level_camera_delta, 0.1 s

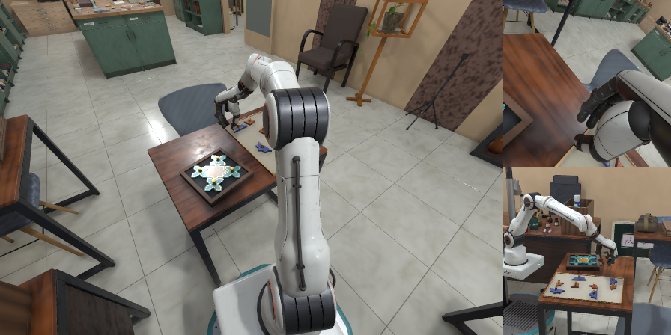R -101 517 754, 0 100 0, -85 0 53, 20, tips 21 46 177, 34 87 178, 9 87 178, -14 57 93, -31 56 84. Base. Camera 612, 0 73 69, 100 0 0

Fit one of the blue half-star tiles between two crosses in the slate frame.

R519504544501501500500t500500500i500500500m500500500r500500500l500500500 B500500500
